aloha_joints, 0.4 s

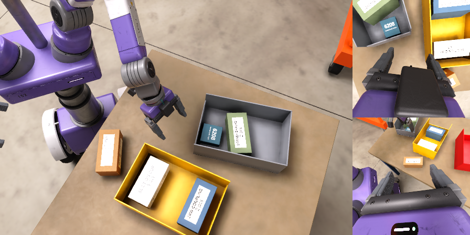R joints -10 11 -5 101 33 60 86, 445 -46 336, 13 75 -65, 99 -13 5, 94. L joints 22 21 10 102 -53 39 49, 510 375 162, 33 24 -91, 49 -87 -5, 90. Torso joints 204. Camera 857 296 946, -42 12 -90, 32 95 -3
[0.383, 0.371, 0.180, 1.777, -0.925, 0.689, 0.853, 0.95, -0.183, 0.200, -0.086, 1.761, 0.579, 1.055, 1.493, 1.00, 0.204]

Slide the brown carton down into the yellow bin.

[0.257, 0.311, 0.249, 2.011, -1.019, 0.612, 0.769, 0.95, -0.183, 0.199, -0.086, 1.762, 0.579, 1.055, 1.493, 1.00, 0.204]
